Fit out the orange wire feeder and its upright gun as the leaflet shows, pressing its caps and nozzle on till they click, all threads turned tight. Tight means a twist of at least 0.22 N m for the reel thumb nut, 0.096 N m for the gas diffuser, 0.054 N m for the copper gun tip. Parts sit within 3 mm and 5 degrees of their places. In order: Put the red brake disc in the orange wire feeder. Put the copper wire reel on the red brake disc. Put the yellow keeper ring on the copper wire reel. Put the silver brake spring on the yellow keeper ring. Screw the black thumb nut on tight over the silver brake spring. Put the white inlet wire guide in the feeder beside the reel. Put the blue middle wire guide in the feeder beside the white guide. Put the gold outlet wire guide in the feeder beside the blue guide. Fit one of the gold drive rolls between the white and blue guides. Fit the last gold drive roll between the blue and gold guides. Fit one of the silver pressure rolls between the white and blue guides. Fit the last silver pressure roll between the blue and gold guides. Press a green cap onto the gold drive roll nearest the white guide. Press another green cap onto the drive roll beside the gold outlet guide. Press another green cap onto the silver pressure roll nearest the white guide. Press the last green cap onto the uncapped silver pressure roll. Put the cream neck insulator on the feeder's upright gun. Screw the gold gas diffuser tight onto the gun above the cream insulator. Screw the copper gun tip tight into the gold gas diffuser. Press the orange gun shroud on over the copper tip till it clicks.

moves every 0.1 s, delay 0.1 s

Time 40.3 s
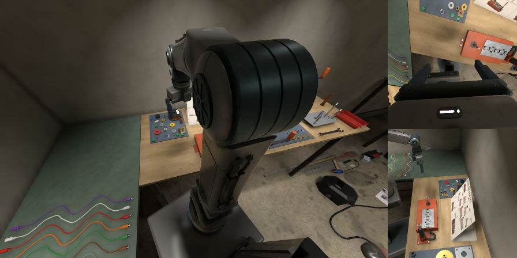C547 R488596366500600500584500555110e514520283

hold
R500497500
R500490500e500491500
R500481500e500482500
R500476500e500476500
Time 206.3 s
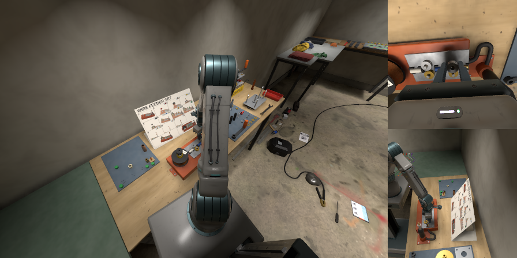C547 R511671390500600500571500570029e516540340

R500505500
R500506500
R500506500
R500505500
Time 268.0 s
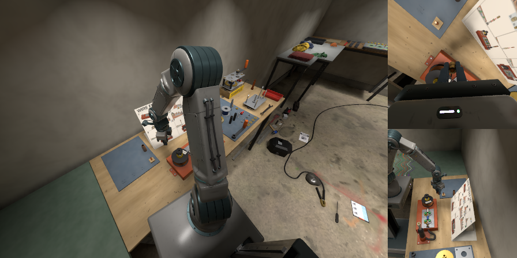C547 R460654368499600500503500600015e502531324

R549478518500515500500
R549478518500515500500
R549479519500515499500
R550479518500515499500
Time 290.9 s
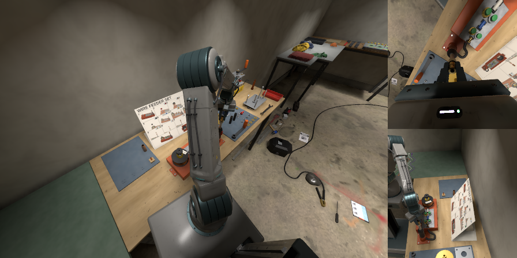C547 R542637399500600500401500511015e504535332

hold
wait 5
R500498500500500500510
hold
hold
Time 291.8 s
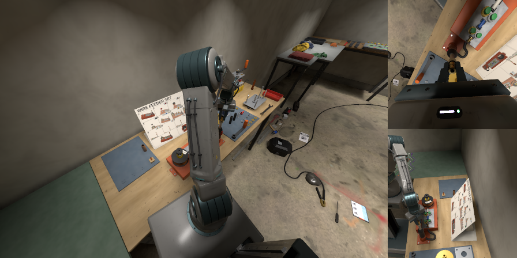C547 R542636399500600500401500512023e504535332

hold
R500501500500496500500
R500500500500489500500
R500500500500475500500
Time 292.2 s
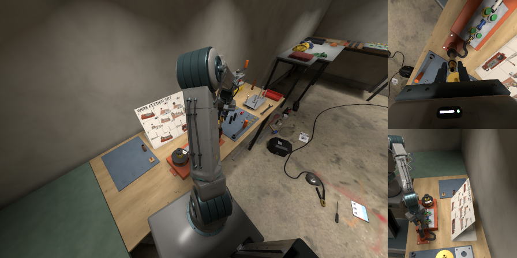C547 R542636399500600500400500508025e504535332

R500500500500459500500
R500500499500449500500
R500500499500445500500
R500500500500444500500
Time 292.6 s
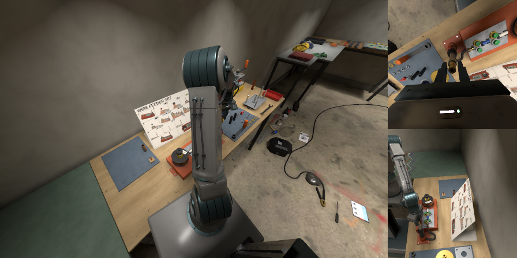C547 R542636399500600500412500453025e508534330

R500500500500444500500
R500500500500444500500
R500500500500445500500
R500500500500445500500e515498496
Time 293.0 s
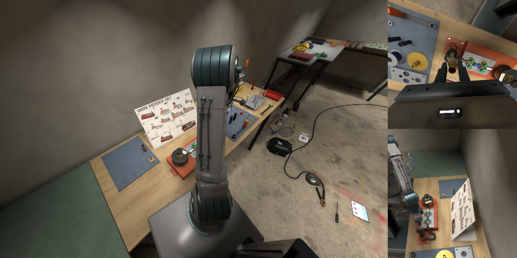C547 R542636399500600500470500404025e513533329

R500500500500444500500
R500500500500444500500
R500500500500444500500
R499500500500444500500
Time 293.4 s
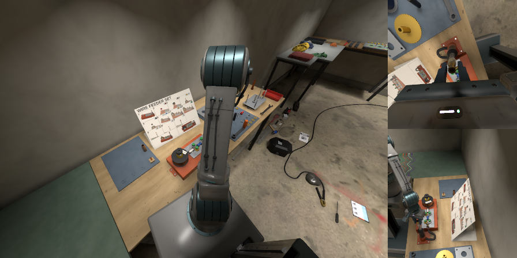C547 R542636399500600500546500411025e518532327

R500499500499444500500
R500499500499445500500
R500500500500445500500
R500500500500444500500
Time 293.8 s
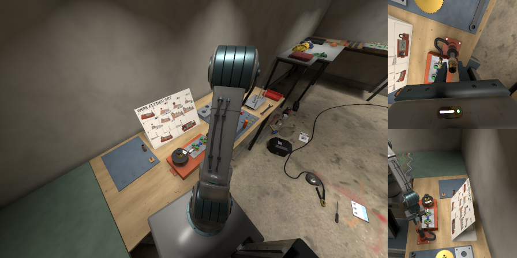C547 R542636399500600500595500468025e522532326

R500500500500444500500
R500500500500444500500
R500501500500444500500
R501500500500444500500
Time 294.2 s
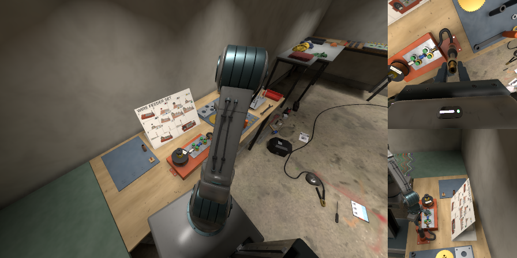C547 R542636399500600500590500544025e526532325

R500500500500445500500
R500500500500445500500
R500500499500444500500
R500500500500444500500e515502497
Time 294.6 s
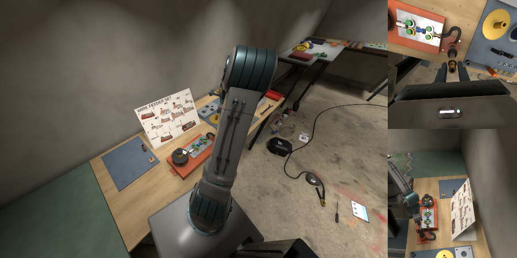C547 R542636399500600500533500594025e530532324

R500500500500444500500
R501500500500444500500
R500500500500444500500
R500500500500445500500
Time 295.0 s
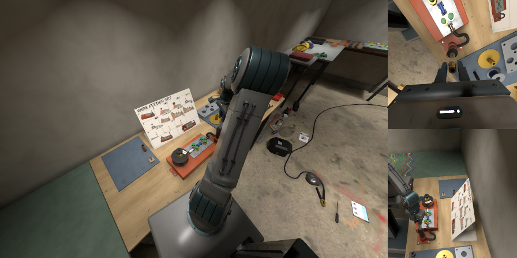C547 R542636399500600500457500590025e535532323

R500500500500445500500
R500500500500456500500
R499500500500476500500
hold
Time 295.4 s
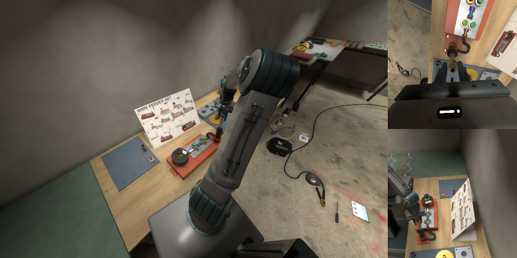C547 R542636399500600500410500544025e540533322

hold
R501500499500501500493
hold
R500500500500500500493
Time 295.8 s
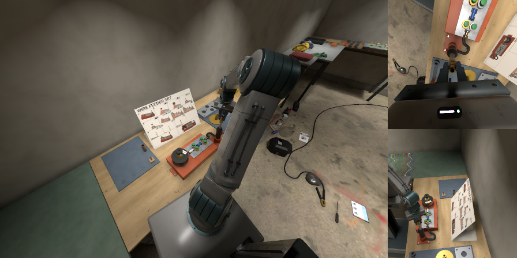C547 R542636399500600500409500542018e540533322

hold
hold
hold
R500500500500500500494
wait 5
R500501500
hold
hold
R500501500500508500500
R500502500500518500500
